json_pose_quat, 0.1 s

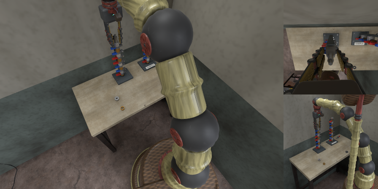R 689 153 1021, 0 1 -100, 32 -95 -1, 39. Base. Camera 45 176 1498, 51 -13 -85, -25 -97 0
{"arm": {"position": [0.689, 0.153, 1.021], "rotation": [0.006, -0.987, -0.163, 0.000], "gripper": 0.039}, "base": [0.000, 0.000, 0.000]}

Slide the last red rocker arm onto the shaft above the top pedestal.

{"arm": {"position": [0.666, 0.143, 1.041], "rotation": [0.004, -0.987, -0.161, -0.003], "gripper": 0.033}}
